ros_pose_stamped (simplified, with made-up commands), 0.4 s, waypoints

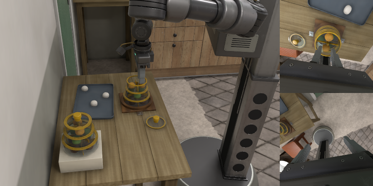R 352 -160 333, 0 0 -100, 0 -100 0, 110. L 416 228 118, 0 0 -100, 24 -97 0, 30. Base. Camera 349 1200 687, 6 -83 -55, -100 -9 2
right_pose: {position: {x: 0.3521, y: -0.1602, z: 0.3331}, orientation: {x: -1.000, y: 0.000, z: 0.000, w: 0.001}}
right_gripper: {position: 0.1100}
left_pose: {position: {x: 0.4158, y: 0.2277, z: 0.1177}, orientation: {x: 0.993, y: 0.119, z: 0.000, w: 0.000}}
left_gripper: {position: 0.0300}
base: {forward: 0.0000, left: 0.0000, turn_left: 0.000}

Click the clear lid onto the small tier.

right_pose: {position: {x: 0.3520, y: -0.1603, z: 0.3331}, orientation: {x: -1.000, y: 0.000, z: -0.001, w: 0.001}}
left_pose: {position: {x: 0.3943, y: 0.2679, z: 0.1347}, orientation: {x: 0.994, y: 0.113, z: 0.000, w: 0.000}}
left_gripper: {position: 0.0361}
